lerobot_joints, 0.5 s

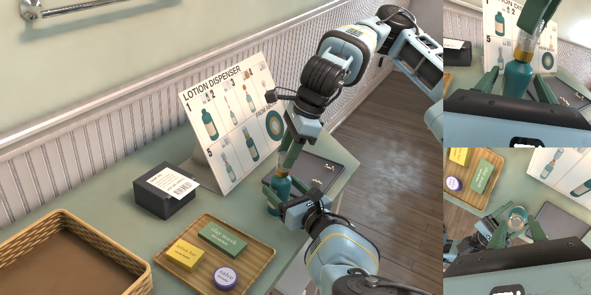R joints -25 122 58 123 -84 72 49, 465 -268 171, 25 4 -97, 20 -98 1, 44. L joints 106 -9 -119 89 -33 -53 -55, 467 -266 82, 57 -82 0, -82 -57 1, 74. Torso joints 415. Base. Camera 546 466 664, 8 -83 -55, -99 -11 2
{"right_j1.pos": -25.3, "right_j2.pos": 122.3, "right_j3.pos": 57.7, "right_j4.pos": 122.8, "right_j5.pos": -83.8, "right_j6.pos": 71.7, "right_j7.pos": 49.0, "right_grip.pos": 40, "left_j1.pos": 105.9, "left_j2.pos": -8.7, "left_j3.pos": -118.9, "left_j4.pos": 89.0, "left_j5.pos": -33.1, "left_j6.pos": -53.2, "left_j7.pos": -54.9, "left_grip.pos": 67, "t1.pos": 414.9, "forward.pos": 0.0, "left.pos": 0.0, "turn_left.pos": 0.0}

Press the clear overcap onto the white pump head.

{"right_j1.pos": -18.1, "right_j2.pos": 113.5, "right_j3.pos": 58.6, "right_j4.pos": 120.7, "right_j5.pos": -79.0, "right_j6.pos": 80.5, "right_j7.pos": 38.5, "right_grip.pos": 63, "left_j1.pos": 107.2, "left_j2.pos": -0.2, "left_j3.pos": -122.0, "left_j4.pos": 106.6, "left_j5.pos": -34.8, "left_j6.pos": -62.7, "left_j7.pos": -58.4, "left_grip.pos": 82, "t1.pos": 415.0, "forward.pos": 0.0, "left.pos": 0.0, "turn_left.pos": 0.0}
